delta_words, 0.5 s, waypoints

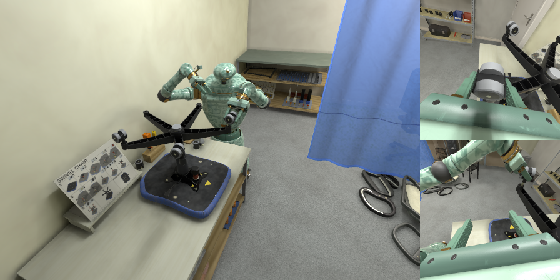R -45 572 1368, 63 56 -54, -41 -35 -84, 81. L 82 601 1057, -48 51 -72, -83 0 56, 57. Base. Camera 1745, -3 57 82, 100 5 0

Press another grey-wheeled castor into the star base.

R right 0 L right 1 down 10 near 1 tipaway 0 close 10 B500500500
